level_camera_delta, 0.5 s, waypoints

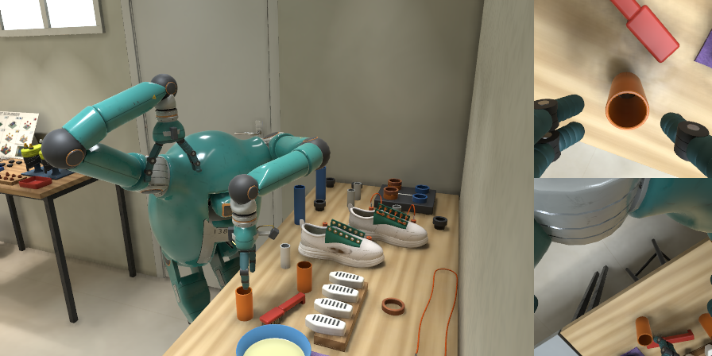R -278 366 1147, 0 100 0, 82 0 57, 126, tips 0 -75 146, 12 74 147, -12 74 147. L -70 586 952, -1 100 1, -4 1 -100, 58, tips 0 37 145, 12 -37 147, -12 -37 146. Base. Camera 710, -1 32 95, 100 3 0

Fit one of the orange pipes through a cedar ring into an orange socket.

R500500500 L492509498499500500499t500499500i500502500m500502500 B500500500
